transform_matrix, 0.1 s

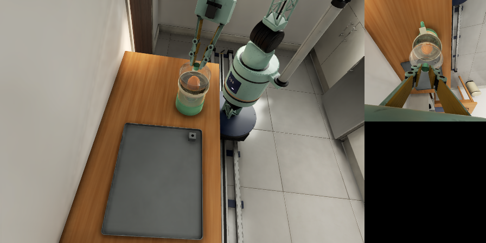R 599 147 321, 33 25 -91, -61 79 0, 26. Base. Camera 1009 666 903, -32 -42 -85, -88 46 10
matrix: -0.719 -0.613 0.326 0.599 -0.558 0.790 0.254 0.147 -0.414 0.001 -0.910 0.321; gripper: 0.026
base: 0.000 0.000 0.000

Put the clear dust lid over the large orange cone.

matrix: -0.727 -0.612 0.310 0.588 -0.563 0.791 0.240 0.138 -0.392 0.000 -0.920 0.302; gripper: 0.017
